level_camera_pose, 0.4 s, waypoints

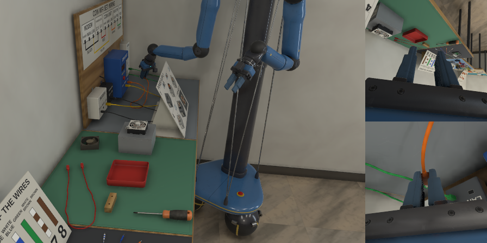R -217 724 2031, -31 90 30, -69 0 -72, 13. L 250 507 1340, -53 71 -46, 66 0 -75, 34. Base. Camera 805, 3 46 89, 100 -6 0
R446681758469590530431500428013 L562627585447571454566500425034 B500500500

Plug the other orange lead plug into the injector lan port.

R436677763457589514468500405000
